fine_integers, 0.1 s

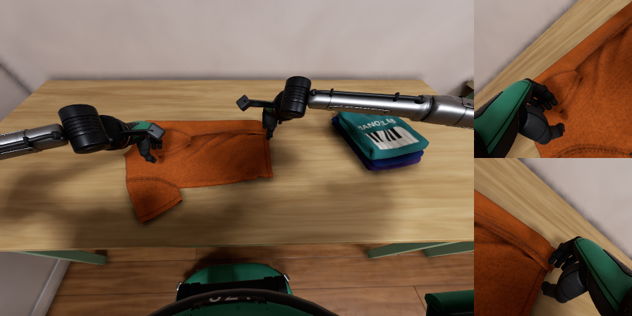R 542 -135 54, 0 0 -100, 100 -6 0, 35, tips 15 22 124, 21 71 125, 4 72 125, -12 72 121, -28 74 109. L 470 205 59, 0 0 -100, -100 4 0, 34, tips 15 -22 124, 21 -72 125, 4 -71 125, -13 -72 121, -28 -74 109. Base. Camera 145 -6 461, 59 -5 -81, -7 -100 1
54187,-13525,5412,22907,21488,-47,3489,1504,2171,12415,2100,7119,12495,359,7200,12506,-1246,7206,12120,-2787,7430,10905,46985,20534,5865,21761,-22641,24,3434,1520,-2225,12434,2116,-7190,12517,424,-7128,12515,-1262,-7246,12124,-2766,-7401,10924,0,0,0

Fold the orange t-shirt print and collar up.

54004,-13510,7074,22913,21506,-81,3511,1517,2094,12421,2103,7113,12497,356,7193,12509,-1244,7213,12116,-2779,7438,10902,46701,20557,7528,21731,-22642,-13,3429,1506,-2239,12433,2058,-7240,12536,422,-7122,12518,-1259,-7253,12120,-2770,-7358,10917,13,-16,2
